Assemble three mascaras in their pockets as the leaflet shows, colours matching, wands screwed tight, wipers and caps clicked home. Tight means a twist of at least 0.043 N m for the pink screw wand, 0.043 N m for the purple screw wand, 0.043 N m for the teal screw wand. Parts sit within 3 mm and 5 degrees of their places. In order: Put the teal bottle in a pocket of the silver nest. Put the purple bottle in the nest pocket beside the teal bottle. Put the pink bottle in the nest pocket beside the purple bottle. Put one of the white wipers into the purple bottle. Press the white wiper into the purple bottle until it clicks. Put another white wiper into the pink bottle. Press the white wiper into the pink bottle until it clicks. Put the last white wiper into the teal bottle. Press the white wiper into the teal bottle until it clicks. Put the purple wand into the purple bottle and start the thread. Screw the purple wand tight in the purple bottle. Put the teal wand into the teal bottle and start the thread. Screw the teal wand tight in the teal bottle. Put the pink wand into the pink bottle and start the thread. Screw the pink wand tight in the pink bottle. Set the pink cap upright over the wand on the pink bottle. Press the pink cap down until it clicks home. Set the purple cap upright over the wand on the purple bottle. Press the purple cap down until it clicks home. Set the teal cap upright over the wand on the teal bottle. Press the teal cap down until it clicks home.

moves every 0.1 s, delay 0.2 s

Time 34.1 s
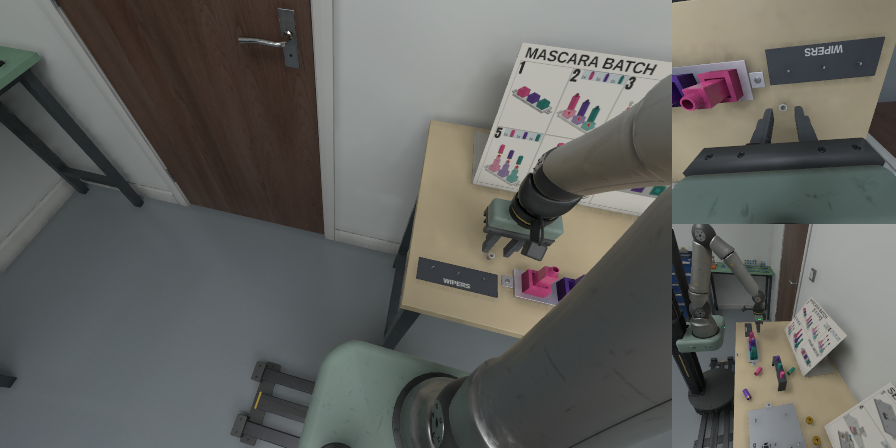C558 R582643321500600500403500526030e551519267

R500505499
hold
R500501500
hold
hold
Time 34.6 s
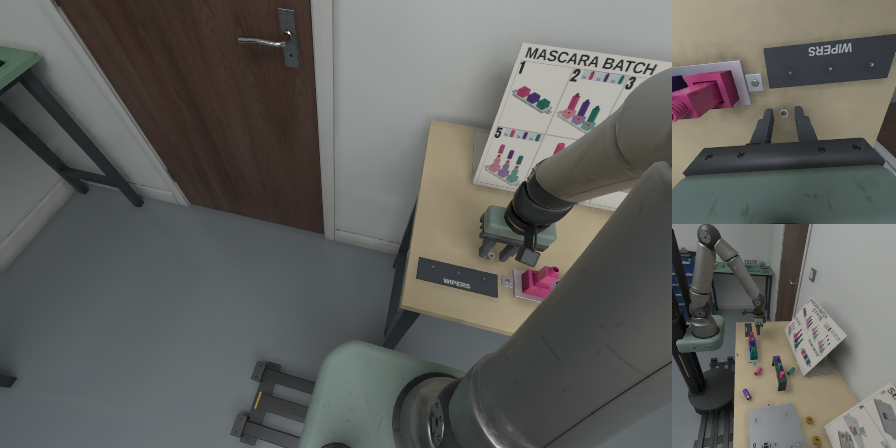C558 R582648320500600500403500526030e552520271

hold
R500500500500500500470
hold
hold
hold
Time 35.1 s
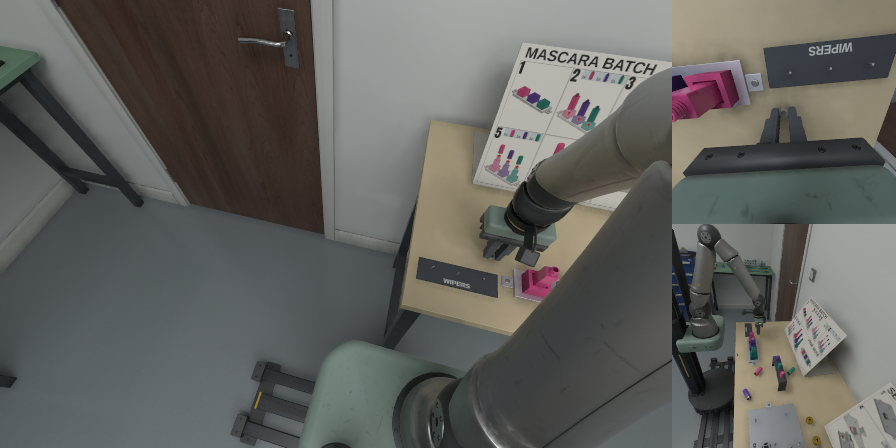C558 R582648321500600500403500526012e552520271

R501491499
R502476498
R508463492
R518454483
R527454474
R534461467
